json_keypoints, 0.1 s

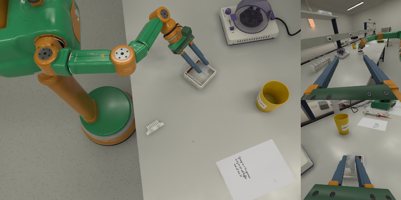R 542 -181 74, 55 -56 -62, -77 -62 -13, 28. L 272 351 254, 62 -78 -7, -78 -62 -4, 80. Camera 382 -607 914, -4 36 -93, 99 -12 -9
{"right": {"points": [476.2, -114.7, 148.7, 560.6, -166.4, 76.8, 523.7, -196.2, 70.8]}, "left": {"points": [197.8, 444.2, 262.5, 233.2, 319.5, 252.0, 311.5, 381.5, 256.2]}}

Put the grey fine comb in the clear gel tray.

{"right": {"points": [477.2, -115.1, 139.4, 560.3, -167.7, 67.4, 527.4, -194.5, 61.7]}, "left": {"points": [197.3, 442.2, 263.3, 232.5, 317.6, 252.7, 311.0, 379.4, 257.2]}}
